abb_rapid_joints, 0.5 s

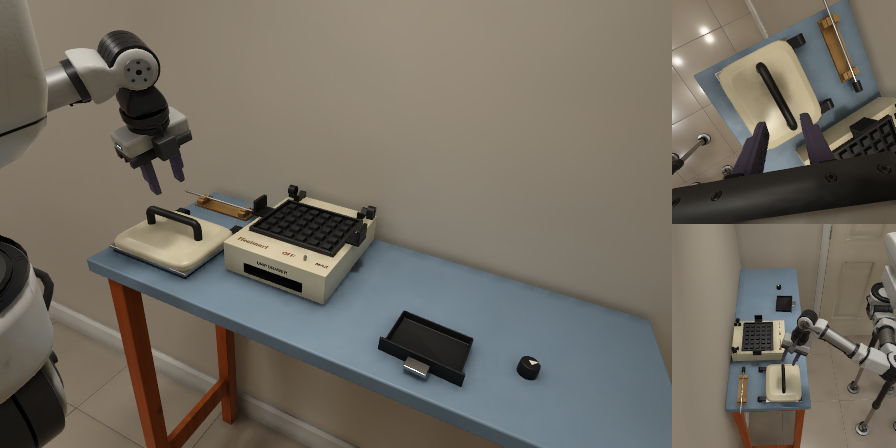R joints -86 95 68 112 92 97 78, 678 252 162, 30 14 -94, 93 -25 26, 38. Torso joints 585. Base. Camera 178 -291 471, 81 34 -48, 42 -90 8
MoveAbsJ [-86.0,94.9,67.7,111.5,92.1,96.5,78.2], vmax, fine, tool0;
g_MoveTo 37.7;
Set_torso [584.8];
Set_base [0.0,0.0,0.0];

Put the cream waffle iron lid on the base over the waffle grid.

MoveAbsJ [-86.5,93.5,70.6,112.5,95.6,95.3,63.4], vmax, fine, tool0;
Set_base [0.0,0.1,0.0];
